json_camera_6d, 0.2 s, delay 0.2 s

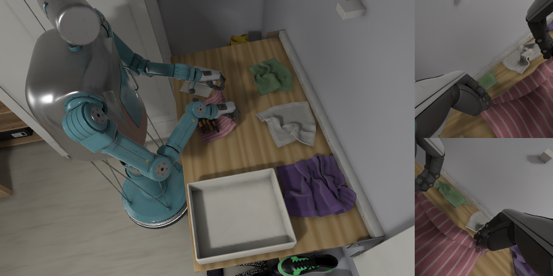R 115 -99 1280, 38 37 85, 87 -45 -19, 0, tips 15 42 125, 27 48 125, 3 51 126. L 61 -243 1374, 40 45 80, -86 47 17, 0, tips 15 -44 122, 20 -57 125, 4 -54 124. Base. Camera 1915, -11 -54 -84
{"right": {"position": [0.115, -0.099, 1.280], "rotation": [-0.309, -0.814, 0.492, 0.872, -0.449, -0.193], "gripper": 0.000, "thumb": [0.015, 0.042, 0.125], "index": [0.027, 0.048, 0.125], "middle": [0.003, 0.051, 0.126]}, "left": {"position": [0.061, -0.243, 1.374], "rotation": [0.301, 0.760, -0.577, -0.864, 0.473, 0.172], "gripper": 0.000, "thumb": [0.015, -0.044, 0.122], "index": [0.020, -0.057, 0.125], "middle": [0.004, -0.054, 0.124]}, "base": [0.000, 0.000, 0.000]}

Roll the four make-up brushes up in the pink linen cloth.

{"right": {"position": [0.119, -0.099, 1.281], "rotation": [-0.309, -0.814, 0.492, 0.871, -0.450, -0.197], "gripper": 0.000, "thumb": [0.017, 0.065, 0.116], "index": [0.020, 0.036, 0.120], "middle": [0.004, 0.043, 0.122]}, "left": {"position": [0.063, -0.244, 1.375], "rotation": [0.300, 0.759, -0.578, -0.864, 0.473, 0.173], "gripper": 0.000, "thumb": [0.017, -0.058, 0.116], "index": [0.020, -0.044, 0.120], "middle": [0.004, -0.051, 0.123]}, "base": [0.000, 0.000, 0.000]}
